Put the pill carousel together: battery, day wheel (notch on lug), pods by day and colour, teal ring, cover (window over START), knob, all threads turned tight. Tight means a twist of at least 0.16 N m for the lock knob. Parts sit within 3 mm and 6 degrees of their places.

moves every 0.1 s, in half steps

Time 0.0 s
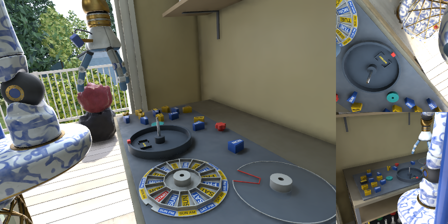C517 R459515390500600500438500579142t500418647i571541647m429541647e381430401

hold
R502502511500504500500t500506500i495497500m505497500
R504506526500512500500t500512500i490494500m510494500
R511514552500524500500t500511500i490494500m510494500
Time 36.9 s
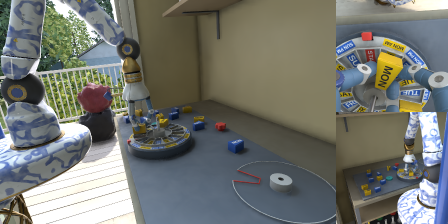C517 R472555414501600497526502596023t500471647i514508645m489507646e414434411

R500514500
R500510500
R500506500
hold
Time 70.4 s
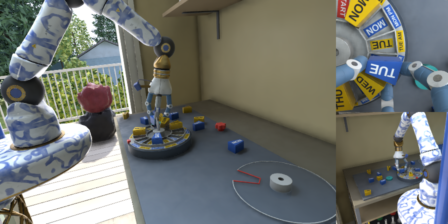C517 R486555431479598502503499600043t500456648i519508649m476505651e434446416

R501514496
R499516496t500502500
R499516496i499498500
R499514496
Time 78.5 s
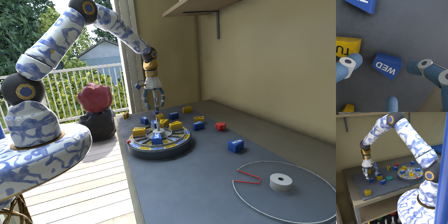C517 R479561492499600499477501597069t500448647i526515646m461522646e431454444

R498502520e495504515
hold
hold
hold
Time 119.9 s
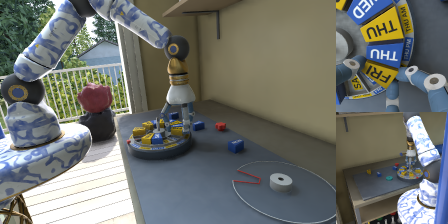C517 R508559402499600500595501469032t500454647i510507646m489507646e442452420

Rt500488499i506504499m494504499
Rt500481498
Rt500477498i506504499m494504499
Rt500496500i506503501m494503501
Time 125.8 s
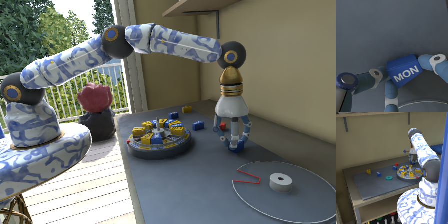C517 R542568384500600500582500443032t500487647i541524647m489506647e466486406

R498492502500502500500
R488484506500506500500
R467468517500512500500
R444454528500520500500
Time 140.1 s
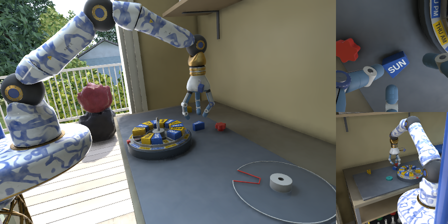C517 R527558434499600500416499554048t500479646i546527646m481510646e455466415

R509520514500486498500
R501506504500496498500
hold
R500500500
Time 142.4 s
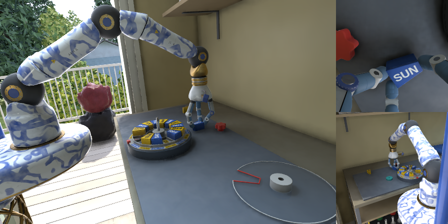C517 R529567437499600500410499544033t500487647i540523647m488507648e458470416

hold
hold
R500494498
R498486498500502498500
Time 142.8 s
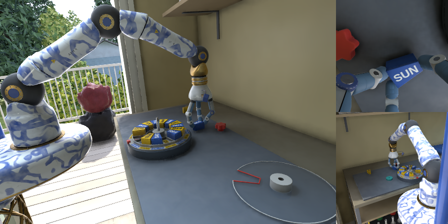C517 R529567437500600501410499545033t500487646i541523647m488507647e458470415

R489474493500516500500
R477462484500532500500e472462504
R460450470500558500500
R442440458500584502500
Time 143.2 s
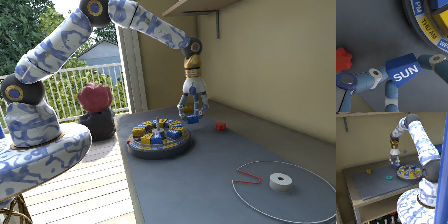C517 R522557432500600501431500572033t500487646i541523647m488507647e451462415

R433436452502598502500
R429438451502602502500
R427442451502604502500
R429446451502604502500
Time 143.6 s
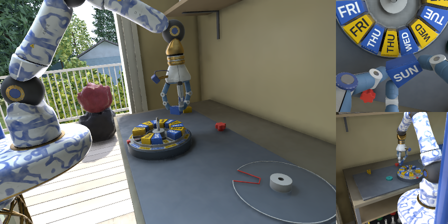C517 R507544421501600502502498600033t500487646i541523647m488507647e435446414

R429456451502604502500
R430468449499606504500
R430482449499604504500
R429492451502604502500
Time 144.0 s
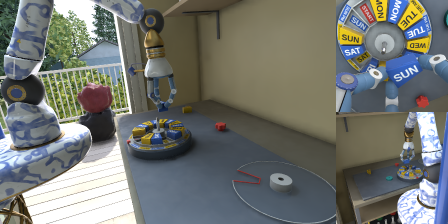C517 R493538411502600501566498575033t500487646i541523647m488507647e420437412

R430498449502604502500
R429504451500602502500
R433524452500600502500
R438544457500592502500
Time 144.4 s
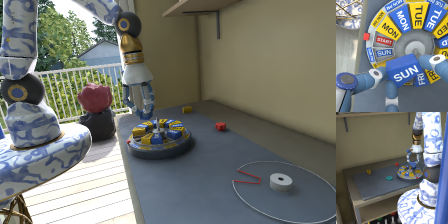C517 R476542399503600500600497496033t500487646i541523647m488507647e408433408

R456554467500570502500
R472550479500544502500
R486530491500520500500
R497508497500506500500
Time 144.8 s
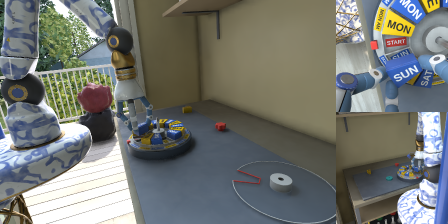C517 R471550395502600500595498468033t500487646i541523647m488507647e409433408

hold
hold
R500514500
R500528498
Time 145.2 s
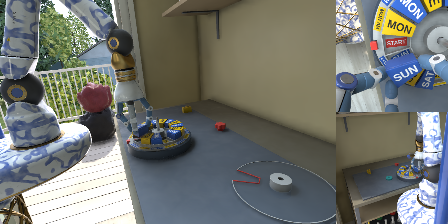C517 R471551395502600500595498468033t500487646i541523647m488507647e410433408

R500528498
R500524500
R500520500
R500514500
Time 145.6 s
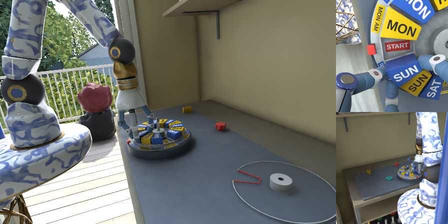C517 R471557394502600499595498468033t500487646i541523647m488507647e415435409

R500508500
R500506500
hold
hold
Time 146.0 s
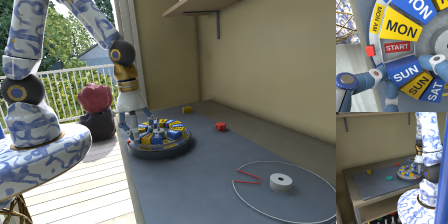C517 R471558394502600500595498468033t500486646i541523647m488506647e416435409

hold
Rt500490499i505503500m493504500
Rt500492498i508505500m494504499
Rt500492497i511506499m494504499
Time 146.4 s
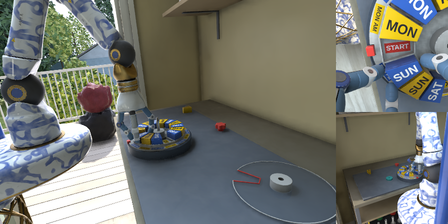C517 R471558394502600500595498468046t500479645i546526647m484509646e416435409

Rt500495500i505503500m496503500
Rt500499502i499499500m498501501
Rt500502503i496498500m500500501
hold
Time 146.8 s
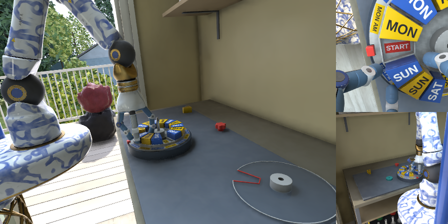C517 R471558394502600500595498468049t500478647i547527647m481511647e416435409

hold
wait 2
R500494500
R500486500
R498474500
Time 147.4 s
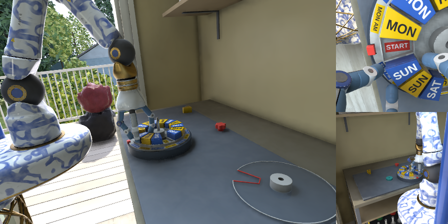C517 R471557394502600499595498468047t500479647i546526647m482510647e415435409

R500460502500498500500
R505448513500488500500
R514442530500476500500
R524446557500458502500
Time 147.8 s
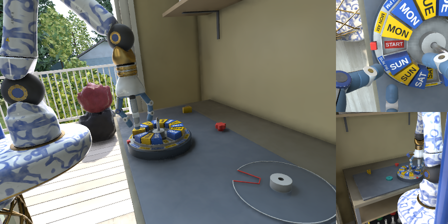C517 R472546398502600500597498477047t500479647i546526647m482510647e407433408

R535452580500440502500
R541464591500430500500
R540480595500426500500
R541496598500426500500
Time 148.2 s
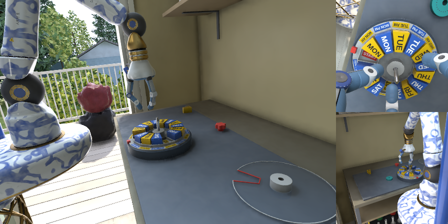C517 R480538417501600500596499528047t500479647i546526647m482510647e409433412

R541510598500426500500
R542520596500426500500
R542524596500426500500
R544530596502426500500
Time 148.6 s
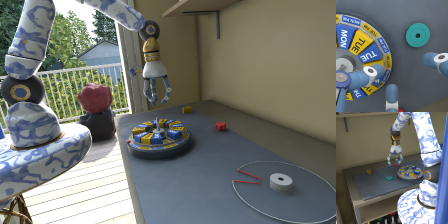C517 R489542439500600499565500576047t500479647i546526647m482510647e420439420

R544532596502426500500
R544532596500426498500
R541532598500426498500
R541534598502426498500e553554545
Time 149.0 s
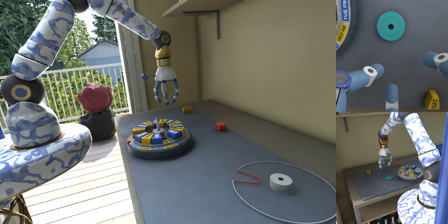C517 R498549461500600499513501599047t500479647i546526647m482510647e433449429

R544534596502424498500
R544532596500424498500
R544532596500426498500
R542528594502430498500
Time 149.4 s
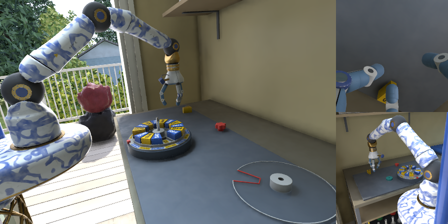C517 R507557483499600499456500590047t500479647i546526647m482510647e445465440

R540524587502436498500
R531516564500450498500
R519510541500468498500
R508504518
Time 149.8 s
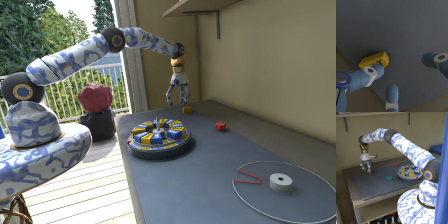C517 R513560497499600499427500568047t500479647i546526647m482510647e451482448

R503502505502496498500
hold
hold
B501499500
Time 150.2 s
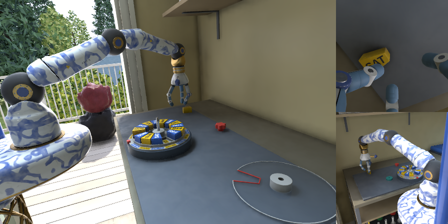C517 R514561499500600500424500565047t500479647i546526647m482510647e451483448

B506494500
B513485500
B518479500
R502500498 B516481500
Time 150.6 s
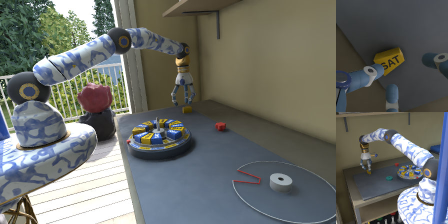C517 R521561497500600500424500565047t500479647i546526647m482510647e459482447

B509490500
hold
hold
hold
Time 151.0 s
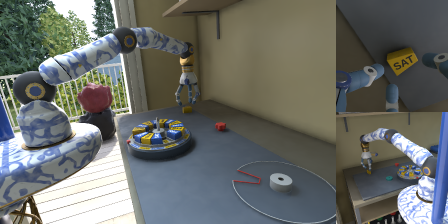C517 R524561497500600500424500565047t500479647i546526647m482510647e462482446

hold
hold
R498512500
R498526500
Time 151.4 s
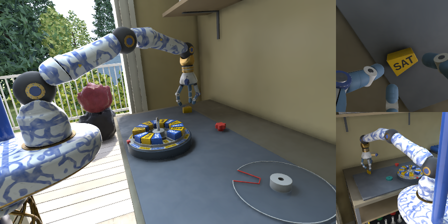C517 R524561497500600500424500565047t500479647i546526647m482510647e462483446

R500532500
R500528498
R498516498
hold
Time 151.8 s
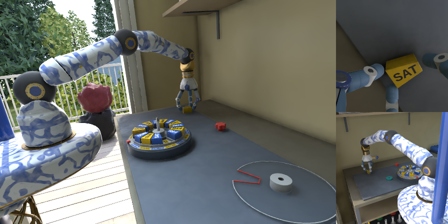C517 R524568496500600500424500565047t500479647i546526647m482510647e463484446

R500500500
hold
Rt500508500i493496500m506496500
hold
hold
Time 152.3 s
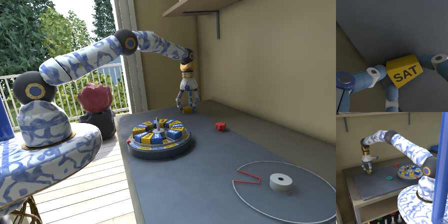C517 R524568496500600500424500565038t500484647i542524647m486508647e463484446

Rt500503499i496498499
Rt500503499i494496499m503499499
Rt500504498i492495498m504499498
Rt500505497i491493498m505499497
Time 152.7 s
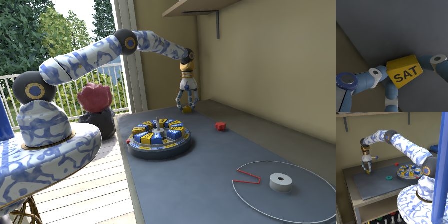C517 R524568496500600500424500565034t500486647i541524647m487507647e463484446

Ri490492498m506500497
Rt500505497i488491498
hold
hold
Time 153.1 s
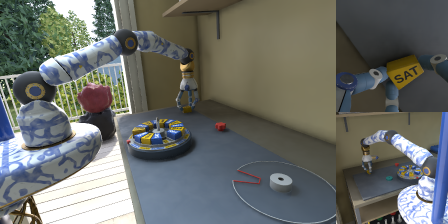C517 R524568496500600500424500565033t500487646i541523646m489506646e463484446

R500496500
R498490498500502500500
R493484484500508500500
R490478465500514500500
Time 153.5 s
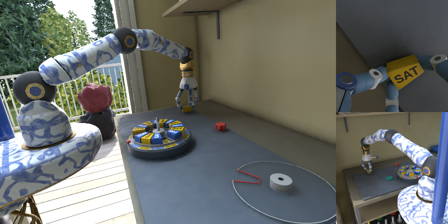C517 R524566495500600500426500567033t500487646i541523646m489506646e462481445

R482470434500526500500
R474466406500536502500
R469462391500542502500
R468462386500546502500
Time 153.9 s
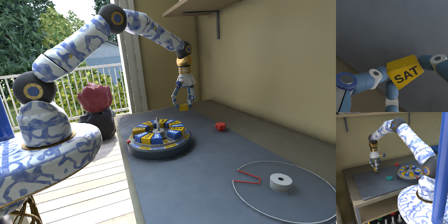C517 R519559476500600501445499583033t500487646i541523646m489506646e456463434

R468464386500546502500
R468464386500546502500
R466462386499546504500
R467462384499546504500
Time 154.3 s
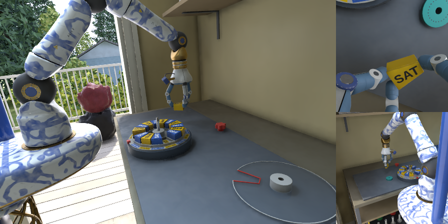C517 R512551451500600501477499597033t500487646i541523646m489506646e446448421

R468464386498546502500
R468466386498546502500
R468470386500546502500
R469476384500546502500
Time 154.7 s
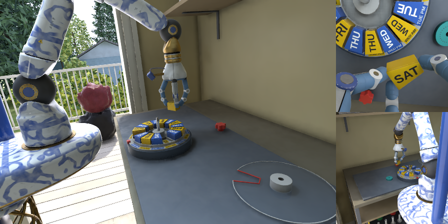C517 R506544429500600501508499600033t500487646i541523646m489506646e435439411

R468486386500546502500
R468496388500544502500
R471518391500542502500
R474538400500540502500
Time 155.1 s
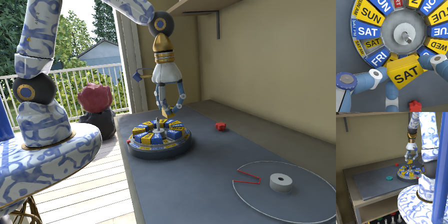C517 R499542404500600502542498591033t500487646i541523646m489506646e429436404

R480540426500530502500
R486532454500520502500
R493518478
R499506494
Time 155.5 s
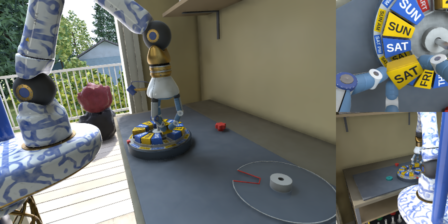C517 R495550389499600503560498580033t500487646i541523646m489506646e432437402

R500500500498500500500
hold
hold
R502514500
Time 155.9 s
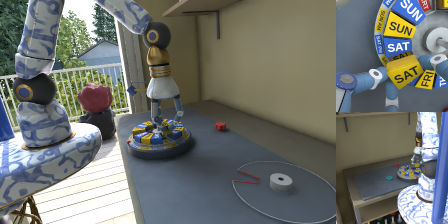C517 R495550389499600502560499580033t500487646i541523646m489506646e432437402

R502528500
R500530500
R500526500
R500520500
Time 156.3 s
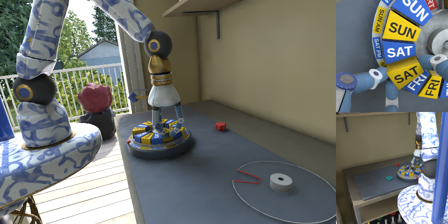C517 R495556389499600502560499580033t500487646i541523646m489506646e436439402

R500514500
R500508500
R500506500
hold
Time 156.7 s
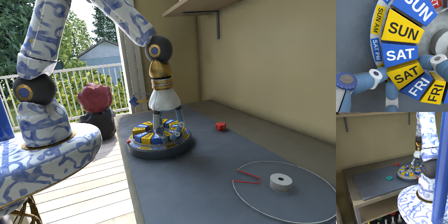C517 R495559389499600502560499580033t500487646i541523646m489506646e437440401

hold
hold
Rt500491500i508505500m494504499
Rt500490499i513507499
Rt500491498i514508499m494504499
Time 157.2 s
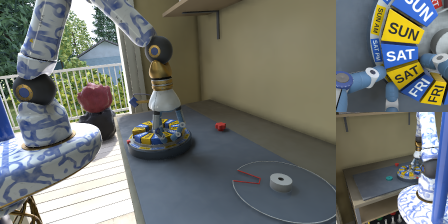C517 R495559389499600502560499580044t500480645i546526646m485509645e437440401

Rt500497500i504503500m494503501
Rt500501502i496498501m497501502
Rt500502502i493496501m499500502
Rm501499501
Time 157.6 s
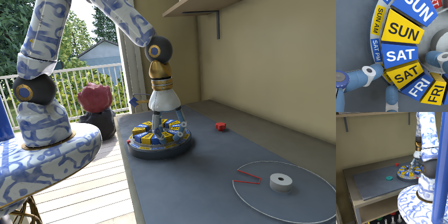C517 R495559389499600502560499580051t500478646i549528647m481511646e437440401

Ri497498500
Rm501500500
hold
hold
R500486500t500486500i484491500m488507500
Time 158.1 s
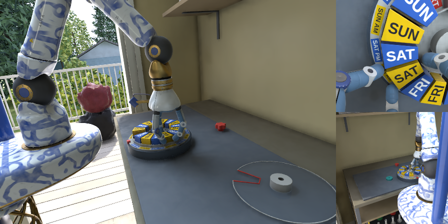C517 R495559389499600502560499580047t500479646i546526647m482511647e437440401

R500470500t500480500i489494500m483510500
R499448504t500478500i498499500m480511500
R497430512t500485500i506503500m485508500
R492434533i506503500
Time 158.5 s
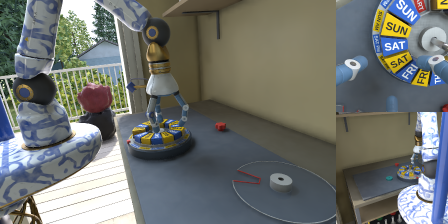C517 R495546391500600502560499580076t500454647i540523647m461522647e430437402

R489452557500498502500
R484474578
R482490590500498500500
R480502596500496500500
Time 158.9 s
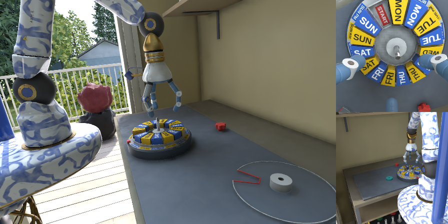C517 R491541409500600501558500581080t500452647i542524647m458524647e423434406

R482510596
R480518596500498500500
R480524596500496500500
R480530596
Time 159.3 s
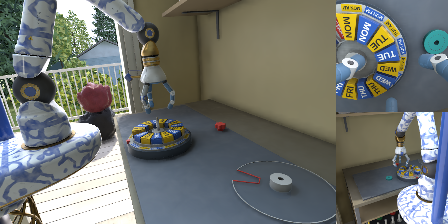C517 R486546430500600500556500583080t500452647i542524647m458524647e423434411

R480536596502498500500
R480536596502498500500
R482534596500496500500
R482536596
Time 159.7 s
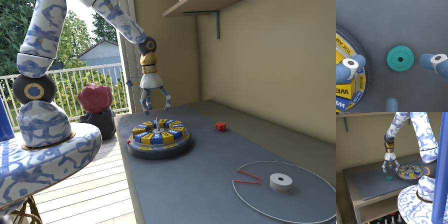C517 R482554452499600499555501584080t500452647i542524647m458524647e427437420

R480534596502498498500
R481530592502498498500
R483524584502496500500
R487516565
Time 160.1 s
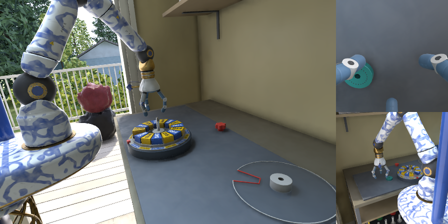C517 R478560470499600500553501585080t500452647i542524647m458524647e431442430

R493508539
R496504518500500498500
hold
hold
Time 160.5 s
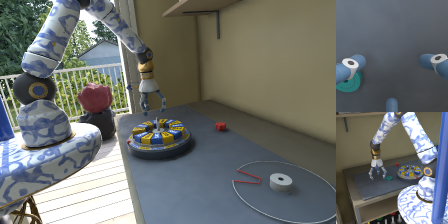C517 R476561475500600500553500585080t500452647i542524647m458524647e432444433

hold
B500499500
B498493500
B493483500
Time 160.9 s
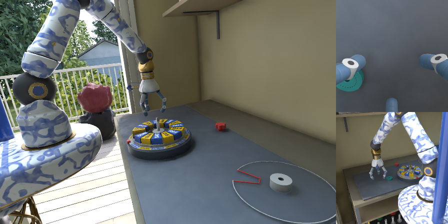C517 R477561474500600500553500585080t500452647i542524647m458524647e432443432

B489472500
B487466500
B487465500
B489468500
